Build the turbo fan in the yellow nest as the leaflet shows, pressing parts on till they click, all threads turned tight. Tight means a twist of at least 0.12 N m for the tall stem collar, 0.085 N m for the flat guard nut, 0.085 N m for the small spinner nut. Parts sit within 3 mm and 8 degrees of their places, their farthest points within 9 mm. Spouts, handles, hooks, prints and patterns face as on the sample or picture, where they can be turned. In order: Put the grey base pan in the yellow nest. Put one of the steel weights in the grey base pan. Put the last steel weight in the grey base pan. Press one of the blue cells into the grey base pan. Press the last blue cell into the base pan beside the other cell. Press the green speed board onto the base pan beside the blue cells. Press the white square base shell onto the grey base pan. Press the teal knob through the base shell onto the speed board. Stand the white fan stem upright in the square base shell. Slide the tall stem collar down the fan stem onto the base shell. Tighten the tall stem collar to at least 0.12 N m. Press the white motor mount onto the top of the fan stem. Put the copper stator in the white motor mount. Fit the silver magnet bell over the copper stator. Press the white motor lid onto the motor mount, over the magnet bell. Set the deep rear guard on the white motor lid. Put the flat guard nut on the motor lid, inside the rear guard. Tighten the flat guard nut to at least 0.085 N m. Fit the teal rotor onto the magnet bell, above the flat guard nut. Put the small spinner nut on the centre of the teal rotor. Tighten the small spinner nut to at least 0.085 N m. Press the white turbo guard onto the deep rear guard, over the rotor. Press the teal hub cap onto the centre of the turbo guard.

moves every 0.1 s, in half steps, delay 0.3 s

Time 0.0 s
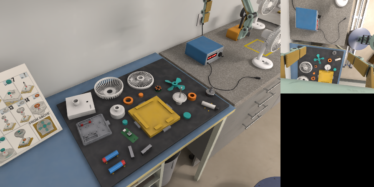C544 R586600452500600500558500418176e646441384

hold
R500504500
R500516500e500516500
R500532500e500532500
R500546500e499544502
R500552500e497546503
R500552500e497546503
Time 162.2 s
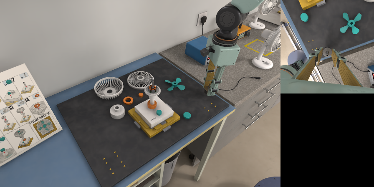C544 R578656422500600500489500599041e630474379

R419434463499484502500
R421434465499484502500
R421434465497484503500
R419434466497484503500
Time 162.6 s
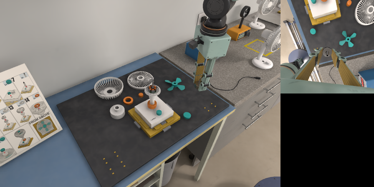C544 R562640415501600501477500597041e629471370

R419434466497484503500
R419434466499486502500
R419434466499486502500
R421434465499484502500
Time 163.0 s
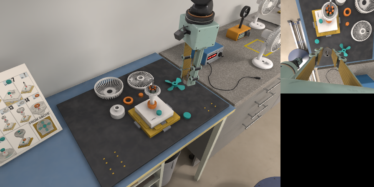C544 R545626407501600501467500594041e627469363

R421440465499484502500
R418448465499484502500
R419466466497484503500
R427484470497486503500
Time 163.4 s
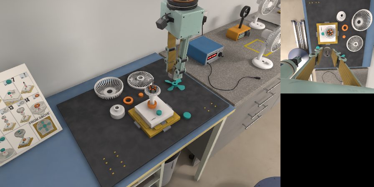C544 R531614401501600501458500591041e622470357

R446500477499490504500
R464508487500494503500
R484508495
R494502498
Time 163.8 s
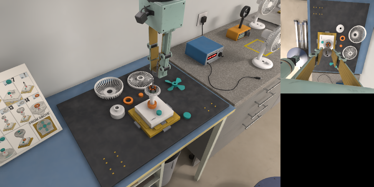C544 R513606394501600500447500585041e614474354

hold
hold
hold
hold
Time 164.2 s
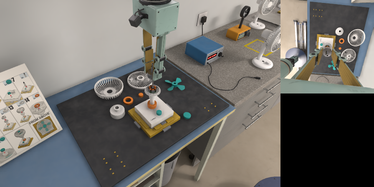C544 R510607392500600500446500584041e611476354

hold
R500518500
R500536500
R500542500
R500532500
R500520500
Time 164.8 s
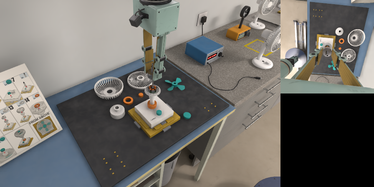C544 R510608392500600500446500584041e611477354

R500514500
hold
hold
R497506500
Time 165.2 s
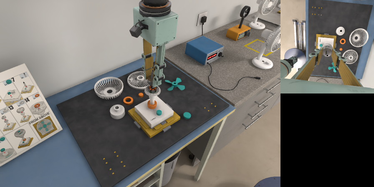C544 R510615392500600500446500584041e609478355

hold
R499506502
R503506503
R500506500
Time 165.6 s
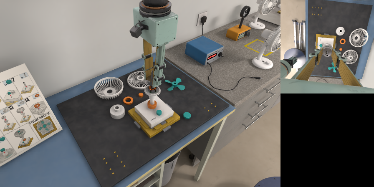C544 R510615392500600500446500584041e609478355

R497506497
R498506499
R504506501
R501506498
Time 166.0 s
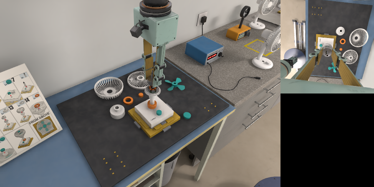C544 R510615392500600500446500584041e609478355

R498506496
R500506497
R504506501
R501506498
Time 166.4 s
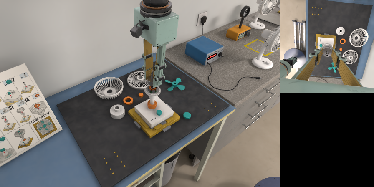C544 R510615392500600500446500584041e609478355

R498506496
R497504497
R499500502
hold
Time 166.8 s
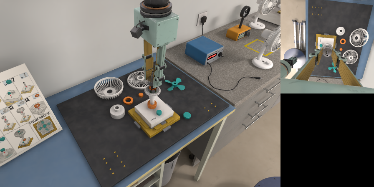C544 R510616392500600500446500584041e609478355

hold
R500498500
hold
hold
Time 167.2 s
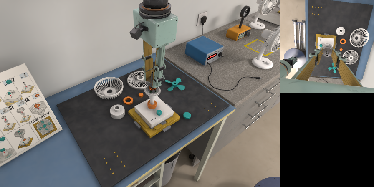C544 R510616392500600500446500584041e609479355

hold
R500518500
R500536500
R498542499
R498532499
R498522499
R500516500
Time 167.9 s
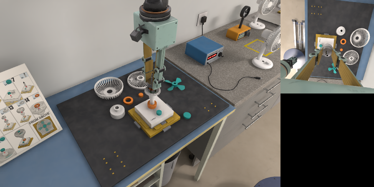C544 R510620392500600500446500584041e607480355

hold
hold
hold
R498500499500500500511
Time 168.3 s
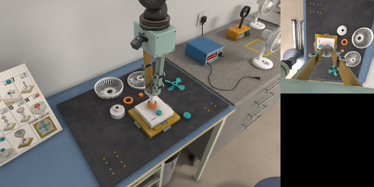C544 R510625392500600500446500584041e606481356

hold
hold
hold
hold
hold
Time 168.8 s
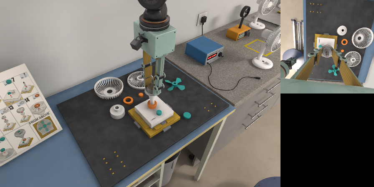C544 R510625392500600500446500584052e605481356

R500494500
R500484500
R494472498
R487466494500500500492
R467472487
R448488479
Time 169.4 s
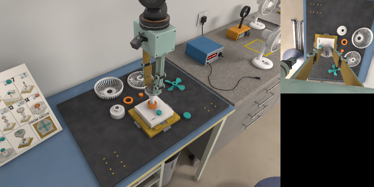C544 R510624392500600500446500584052e606481356

R432518476
R422542479
R422564489
R425576501
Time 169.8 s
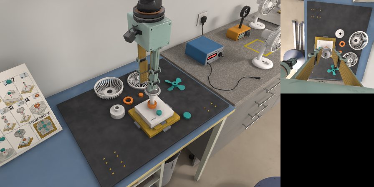C544 R505618390500600500446500584046e604482354

R430582513
R433582520
R439576525
R447568524
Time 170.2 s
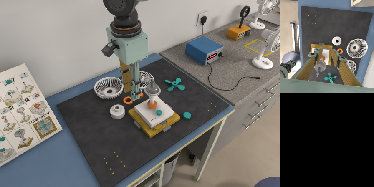C544 R488629387502600500446501584044e589496355

R461550520
R475532516
R488514508
hold
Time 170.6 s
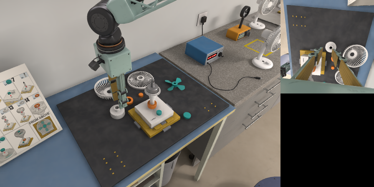C544 R475644392502600500446501584044e577512359

hold
hold
hold
hold
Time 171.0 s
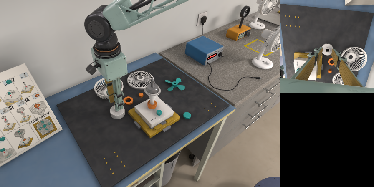C544 R472649394501600500446500584044e574516361

hold
R500512500
R502526501
R502534501
R502528501
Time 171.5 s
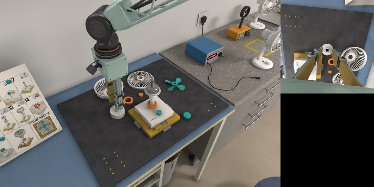C544 R472649394500600500446500584044e574515361

R500522500
R500516500
R500510500
hold
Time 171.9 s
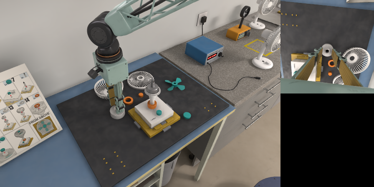C544 R472654394500600500446500584044e573518361

hold
R500500500500500500471
hold
hold
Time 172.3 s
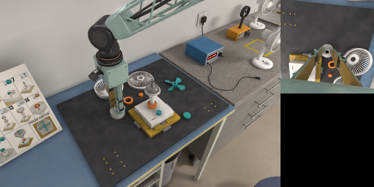C544 R472656394500600500446500584044e572519361

hold
hold
hold
hold
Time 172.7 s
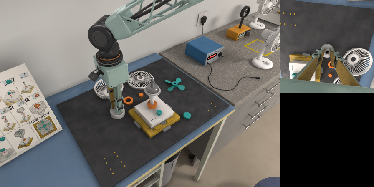C544 R472657394500600500446500584026e572519362

hold
R500492500
R500482500
R503464500
R506450499
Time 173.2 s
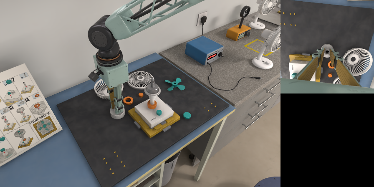C544 R472657394500600500446500584025e572519362

R514432498
R526418500498500499500
R538408500
R547404499
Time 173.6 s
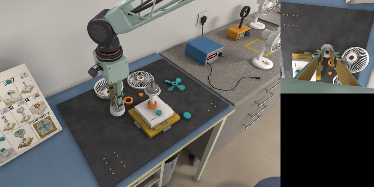C544 R473650394500600500446500584025e575515361

R552402498
R554402500
R554402500
R555402498
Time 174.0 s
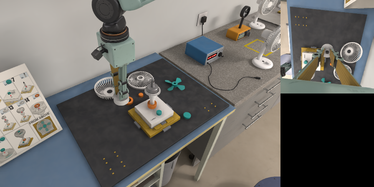C544 R478635394499600500446499584025e584502359

R558410498
R564424497501498496500
R569450497
R571476498
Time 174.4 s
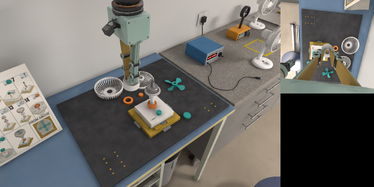C544 R491612393498600500446499584025e597488356

R557498499
R540506498
R518506499
hold
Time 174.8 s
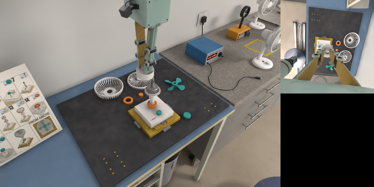C544 R503601393499600501445499584025e610477353

hold
hold
hold
hold
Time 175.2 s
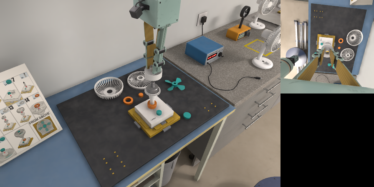C544 R510601393500600500445500584025e613475353

hold
R500520500
R500540500
R498552499
R501548498
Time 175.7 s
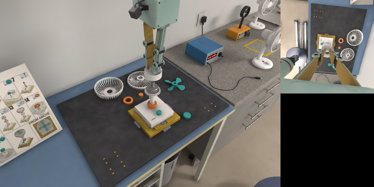C544 R510602393500600500445500584025e613475353

R500540500
R500534500
R500522500
R500516500
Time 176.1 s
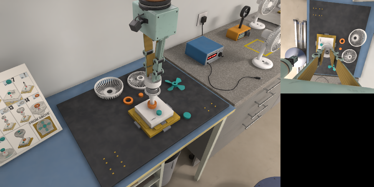C544 R510612392501600500445500584025e610477354

hold
R500502500
hold
hold
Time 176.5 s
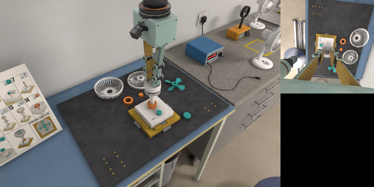C544 R510616392501600500445500584025e608479355

R500510500
R500518500
R500520500
R501514498
hold
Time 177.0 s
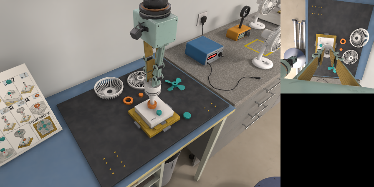C544 R510617392500600500445500584025e608479355

R500504500
hold
hold
R500498500
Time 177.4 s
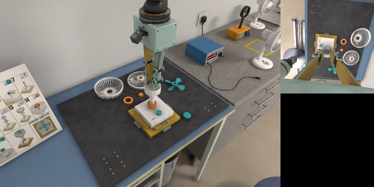C544 R510620392500600500445500584025e607480355

R500496500
hold
hold
R500500500
hold
hold
hold
R500500500500500500511
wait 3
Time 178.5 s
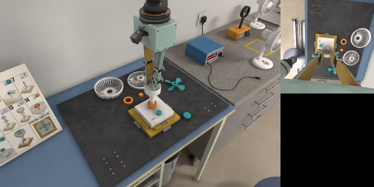C544 R510620392500600500445500584025e607480355

hold
hold
R500490500
R498480499
R493464497
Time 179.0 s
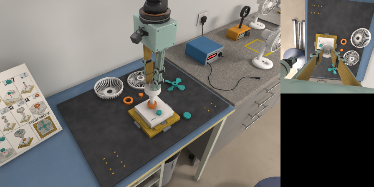C544 R510620392500600500445500584036e607480355

R481458492500500500540
R459464490500500500540
R438482494500500500540
R420514510500500500540
